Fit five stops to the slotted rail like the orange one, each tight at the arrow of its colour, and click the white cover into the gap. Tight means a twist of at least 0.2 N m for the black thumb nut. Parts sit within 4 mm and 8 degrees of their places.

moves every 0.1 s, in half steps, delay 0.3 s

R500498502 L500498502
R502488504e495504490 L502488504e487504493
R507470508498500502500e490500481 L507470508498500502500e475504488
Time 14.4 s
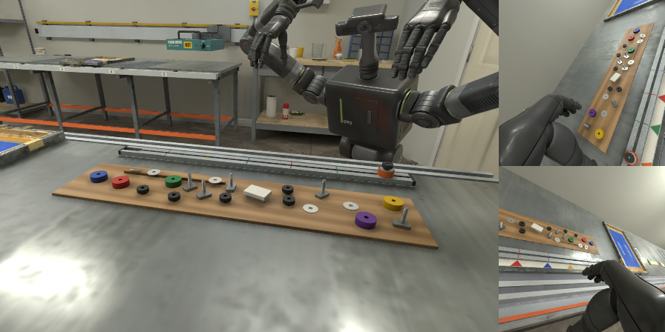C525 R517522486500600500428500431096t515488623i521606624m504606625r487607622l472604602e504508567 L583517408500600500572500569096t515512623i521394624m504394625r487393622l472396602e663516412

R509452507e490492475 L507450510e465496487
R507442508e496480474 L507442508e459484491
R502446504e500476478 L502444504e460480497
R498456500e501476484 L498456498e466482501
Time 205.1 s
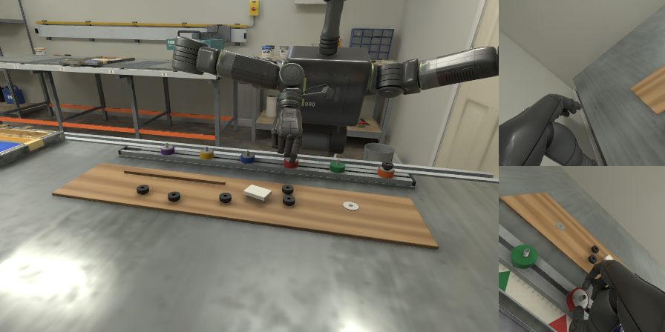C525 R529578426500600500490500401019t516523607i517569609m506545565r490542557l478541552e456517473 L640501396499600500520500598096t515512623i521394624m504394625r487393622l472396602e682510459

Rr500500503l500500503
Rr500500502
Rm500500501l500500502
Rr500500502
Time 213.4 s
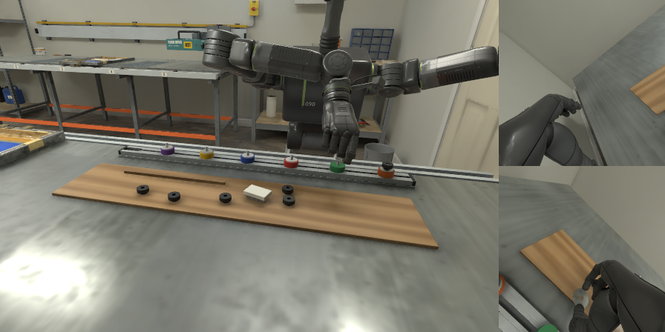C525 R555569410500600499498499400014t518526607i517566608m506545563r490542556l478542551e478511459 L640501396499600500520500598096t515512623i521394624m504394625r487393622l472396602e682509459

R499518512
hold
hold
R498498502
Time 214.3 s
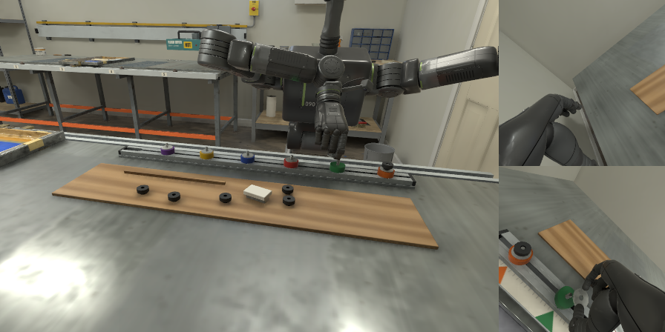C525 R554573421500600500498500400014t518526607i517566608m506545563r490542556l478542551e477512460 L640501396499600500520500598096t515512623i521394624m504394625r487393622l472396602e682509459

R510502501500502500500
R508504501
R506506502
R504508502
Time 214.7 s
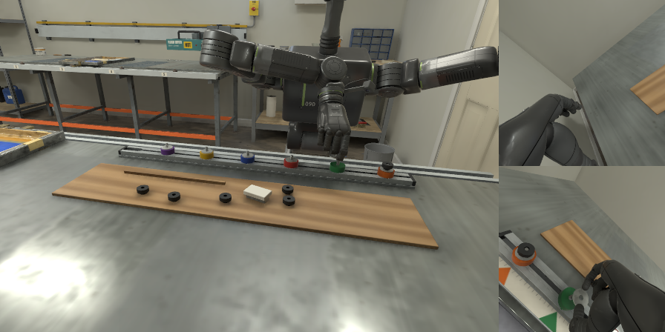C525 R557573421500600500498500400014t517526607i518566608m506545563r490543556l478542551e479512458 L640501396499600500520500598096t515512623i521394624m504394625r487393622l472396602e682509459

R502510502
R500510504
R500510504
R500510502
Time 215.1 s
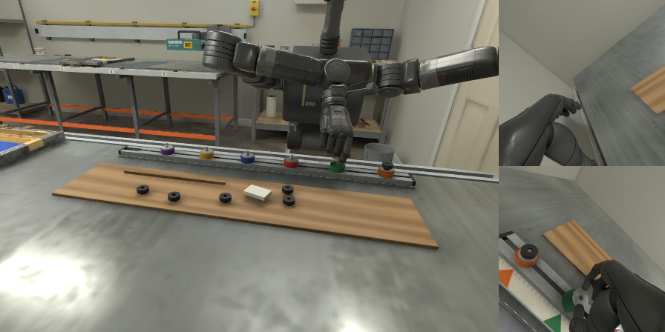C525 R558575421500600500498500400014t517526607i518566608m506545563r490543556l478542551e481513457 L640501396499600500520500598096t515512623i521394624m504394625r487393622l472396602e682509459

R498510502
R498506502
hold
hold
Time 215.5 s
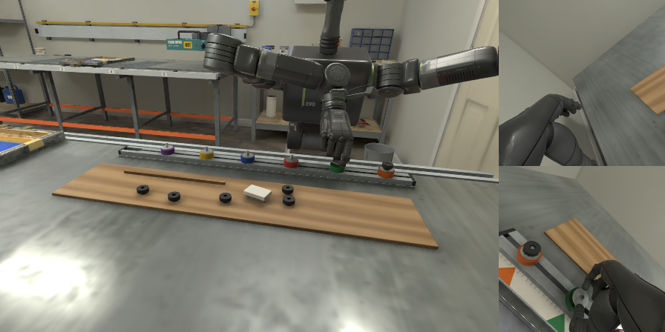C525 R558578421500600500498500400014t517526607i518566608m506545563r490543556l478542551e481515457 L640501396499600500520500598096t515512623i521394624m504394625r487393622l472396602e682509459

hold
Rt499503499i500495498
Rt500501500i500499500
Rt500499500i500501500
Rt500498500i500502500
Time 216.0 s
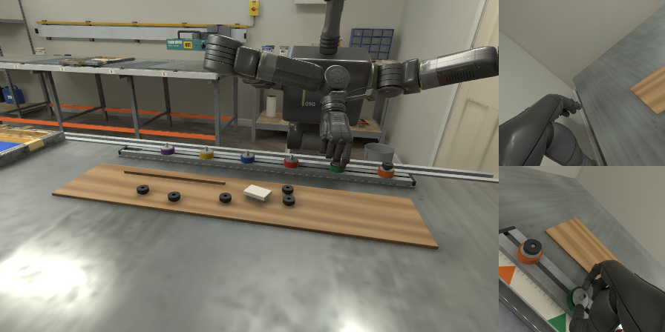C525 R558578421500600500498500400014t517526607i518566608m506545563r490543556l478542551e481515457 L640501396499600500520500598096t515512623i521394624m504394625r487393622l472396602e682509459

Rt500497500i500503500
Rt499493500i499507500m500499504r500498503l500499503
Ri499507500m500498507r500497504
Rm500498508r500498506l501498506
